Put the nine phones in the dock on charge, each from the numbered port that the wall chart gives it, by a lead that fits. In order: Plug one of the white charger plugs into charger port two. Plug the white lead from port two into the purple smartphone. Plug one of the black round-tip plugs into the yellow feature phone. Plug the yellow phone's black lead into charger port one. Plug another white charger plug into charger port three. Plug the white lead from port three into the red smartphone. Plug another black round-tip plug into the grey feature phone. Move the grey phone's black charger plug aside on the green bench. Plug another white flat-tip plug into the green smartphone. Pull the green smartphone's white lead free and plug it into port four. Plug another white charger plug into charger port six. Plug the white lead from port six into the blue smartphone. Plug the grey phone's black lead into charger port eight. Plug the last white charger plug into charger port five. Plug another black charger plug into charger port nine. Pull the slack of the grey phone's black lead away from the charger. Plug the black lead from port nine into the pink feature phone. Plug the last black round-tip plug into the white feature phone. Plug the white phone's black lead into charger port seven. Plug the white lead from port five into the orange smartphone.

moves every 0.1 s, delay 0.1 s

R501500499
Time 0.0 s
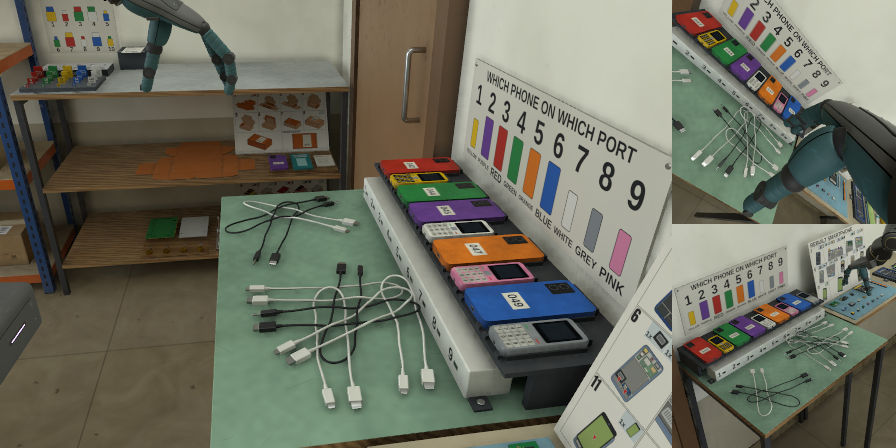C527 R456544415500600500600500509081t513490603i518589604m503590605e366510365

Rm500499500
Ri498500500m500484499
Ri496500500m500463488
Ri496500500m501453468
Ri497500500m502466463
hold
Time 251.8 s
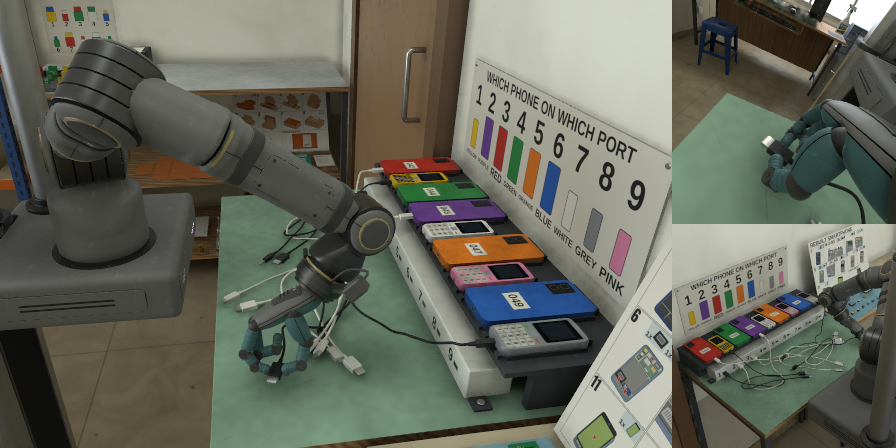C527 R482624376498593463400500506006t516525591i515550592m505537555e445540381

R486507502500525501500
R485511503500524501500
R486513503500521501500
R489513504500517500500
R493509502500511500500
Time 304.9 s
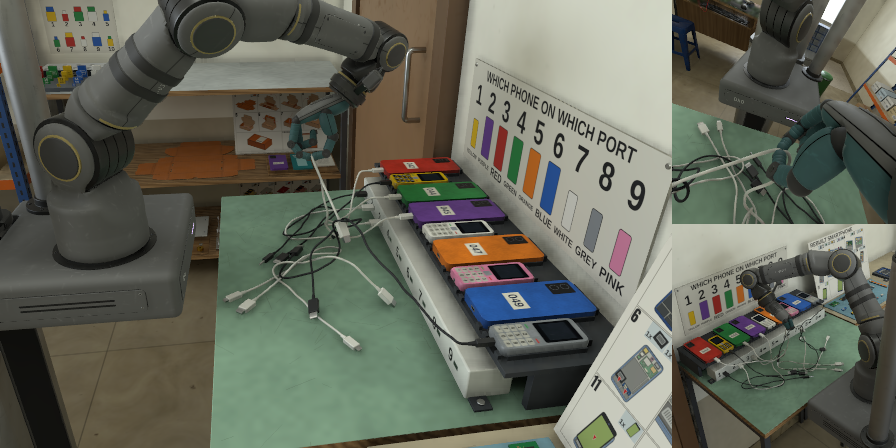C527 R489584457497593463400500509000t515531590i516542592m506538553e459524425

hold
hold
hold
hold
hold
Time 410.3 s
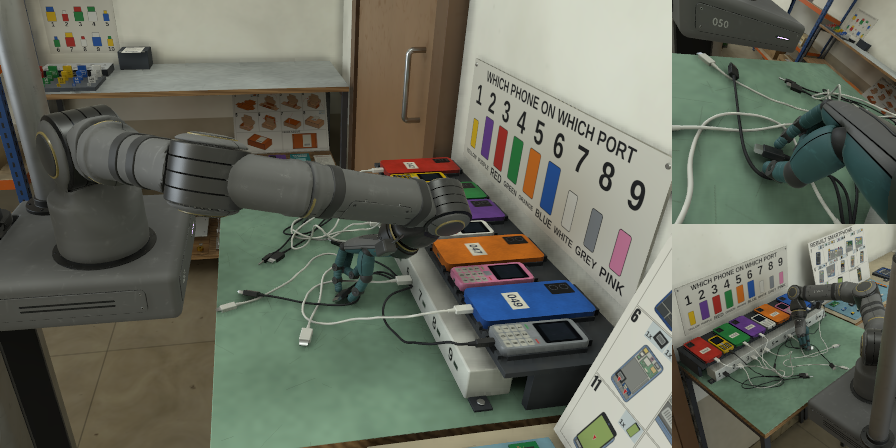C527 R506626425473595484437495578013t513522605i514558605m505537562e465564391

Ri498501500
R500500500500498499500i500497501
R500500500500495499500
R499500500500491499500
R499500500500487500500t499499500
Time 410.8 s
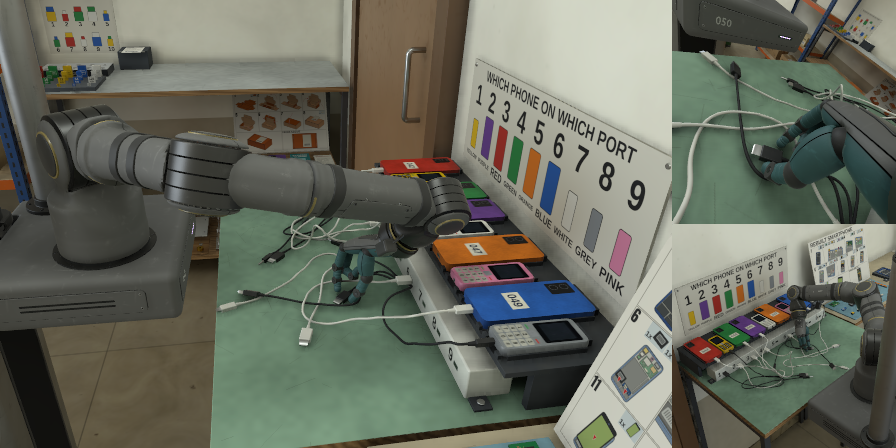C527 R506626425474595483435496576013t513522604i513558606m505537562e465563391

R499500500500485500500
R499500500500484499500
R498500501501484499500
R498500501501484499500
R498500500501484500500
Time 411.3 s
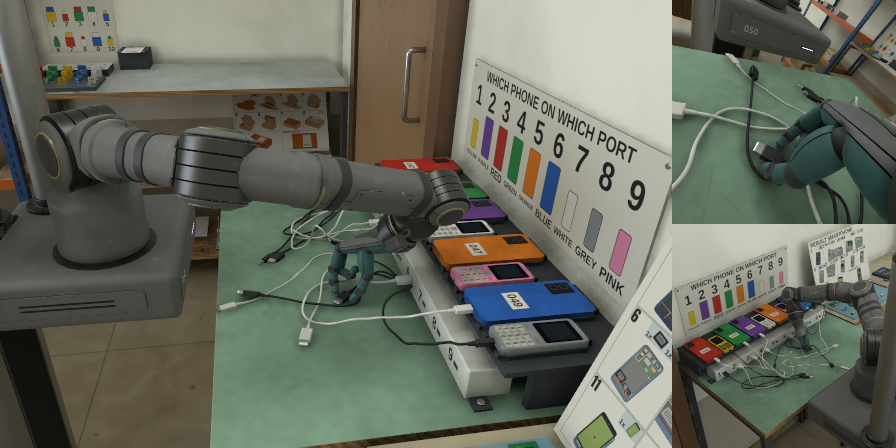C527 R505626425480596478419496559013t513521604i513557606m505537562e467563394

R498500500501484500500
R498499500500484500500t498500501
R498500500500484499500
R498500500501484499500e502491506
R498500500501484499500
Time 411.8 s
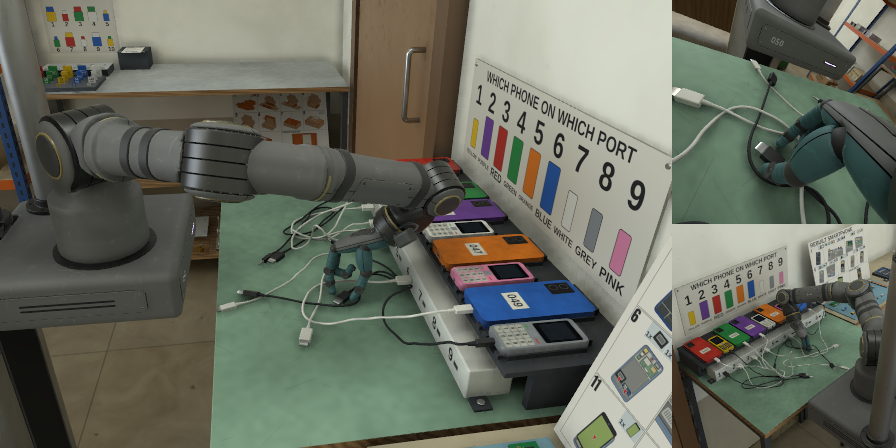C527 R504626425486596475408497539014t513521605i513557606m505537562e469561397

R499500500501487500500
Rt499501499
R500500500
hold
hold
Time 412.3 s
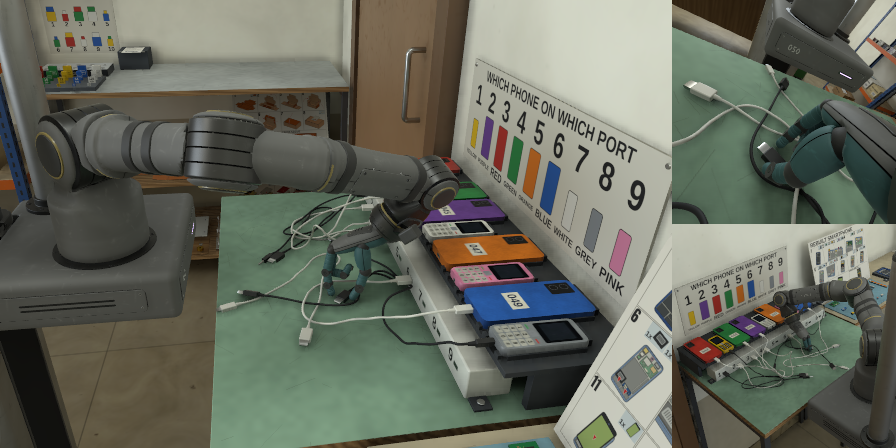C527 R504626425489596475404496528013t512522604i513557606m505537562e469560398

hold
R501500500501507499500t501499500
R503500501501515499500
R504500501502522498500
R504501501502523498500
R502500501502517499500
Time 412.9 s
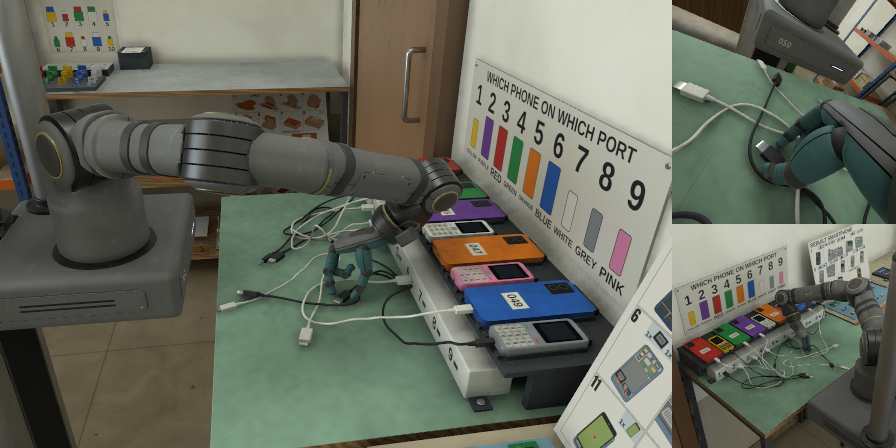C527 R505626425486597478410497543013t513521604i513557606m505537562e468560396

R501500500
hold
hold
hold
Rt499504500i500493499
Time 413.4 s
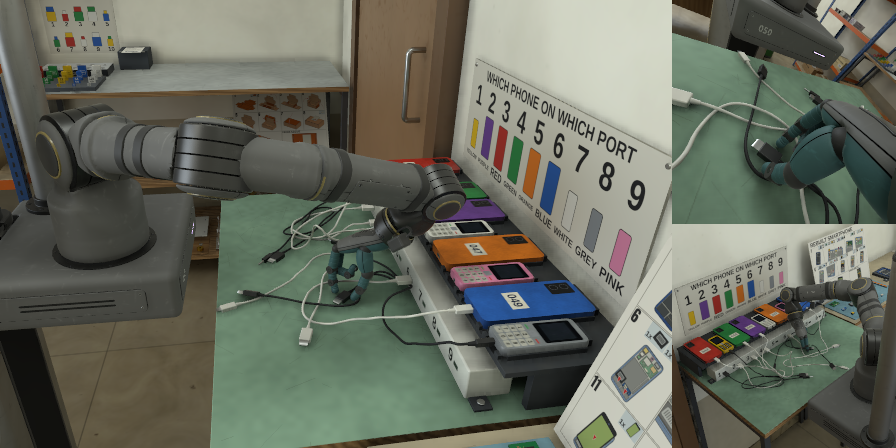C527 R505626426485597481415497553013t513522604i513557606m505537562e467560395

Rt500504500
Rt500504500i501494500
Rt500504500i501495500
Rt500501500i500499500
Rt500506499i500494498m500500499
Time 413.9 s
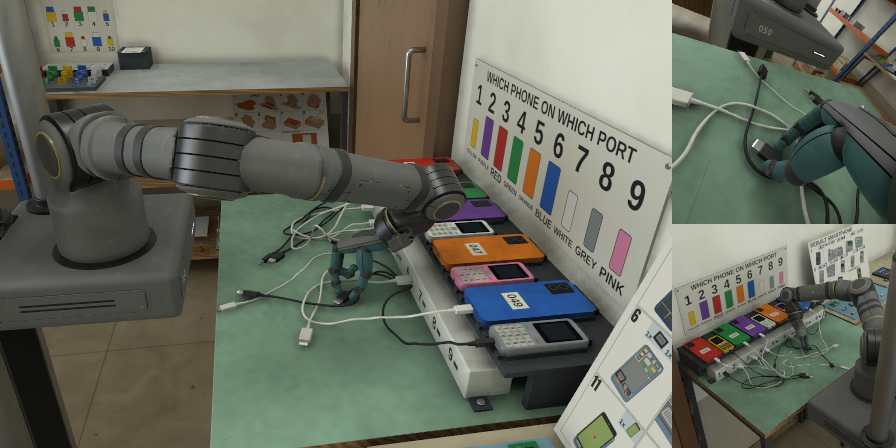C527 R505626426485597481415497553007t513525605i513551606m505537562e467560395

Rt500509498i501492497m500500497
hold
Rm500500497
Rm500500497
hold
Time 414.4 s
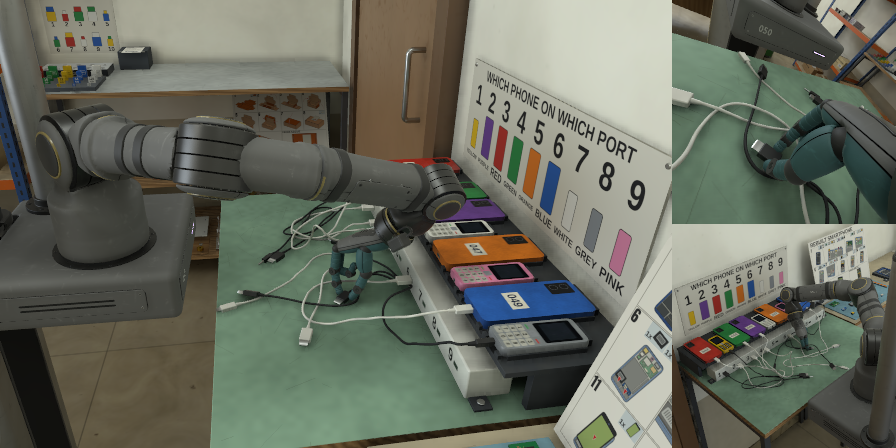C527 R505626426485597481415497553006t513525605i513549605m506537558e467560395

hold
R500494500i501492498m500500497
R500488499t500509498
R499483496t501508498i501493498
R498482491500499500500t501506499i501495499
R496483484500497500500m500500501
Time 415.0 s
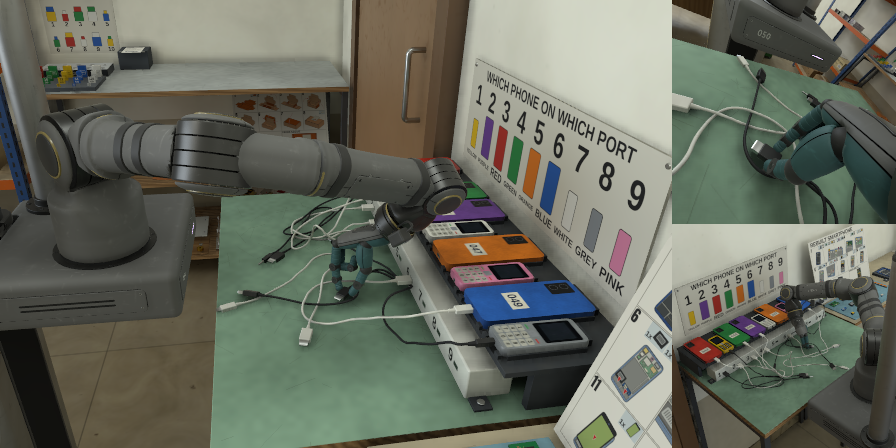C527 R505622425485597481415497553005t512526605i513550606m506537555e466558394

R495486478500495500500
R494488474500494500500m500500502
R494489472500494500500
R494490471500494500500
R495491470500494500500
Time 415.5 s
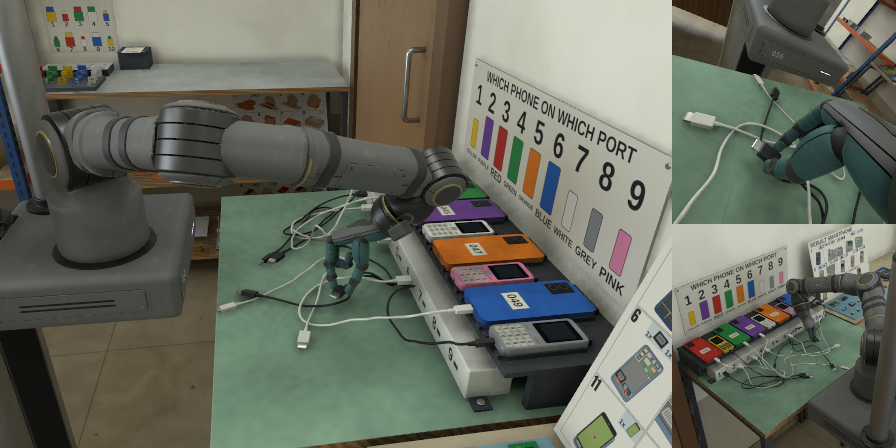C527 R503617416486597480412497547006t513526605i513550606m506537556e462554390

R494491470500494500500
R494492470499494500500e492488495
R495492470499494500500e491487496
R495493473499494501500e493488498
R497495481e495492499
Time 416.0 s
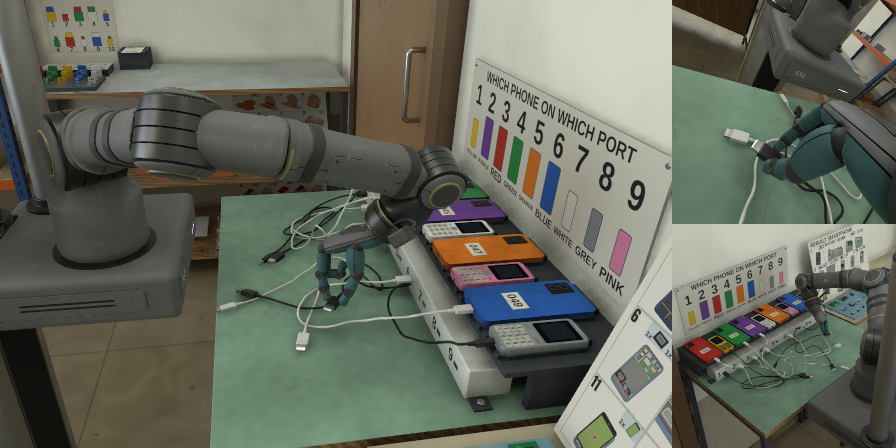C527 R501614403488597479408498539006t513526605i513550606m506537557e458550387

R498497490500497500500e497494500
hold
hold
hold
hold
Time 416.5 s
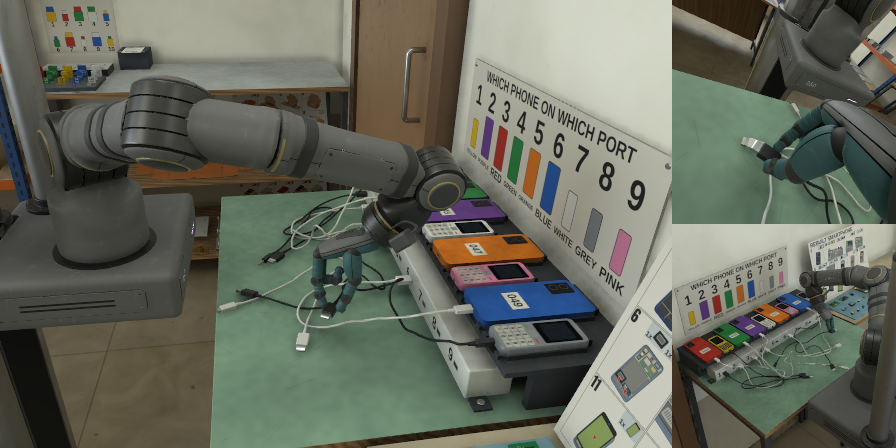C527 R500613400489597478407498536006t513526605i513550606m506537557e458548387

R499501489500497500500
R497502478500493500500e496496498
R496503468500490500500e495491499
R495504465500489500500e495488501
R495506466500489500500e495489501
R495508468500489500500e496493500
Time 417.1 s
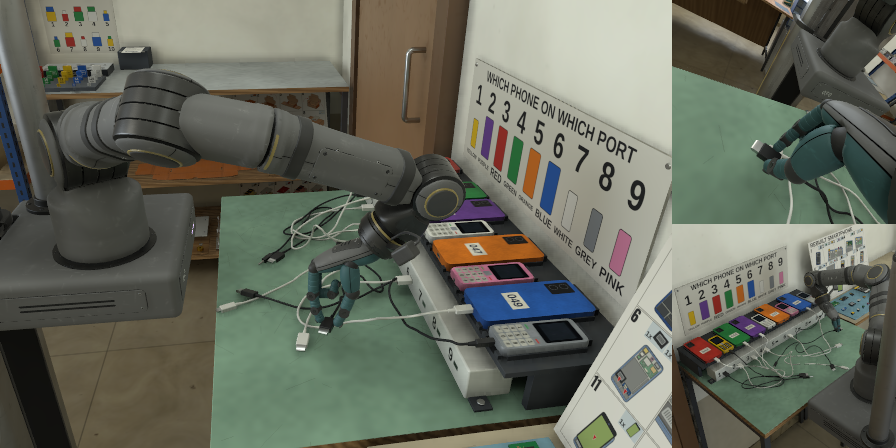C527 R499614390491597477404497526006t513526605i513550606m506537557e456545387

R496510474500491500500e497498498
R497511481499493500500e498502497
R498513487
R498514491499497500500
R498515494500498500500
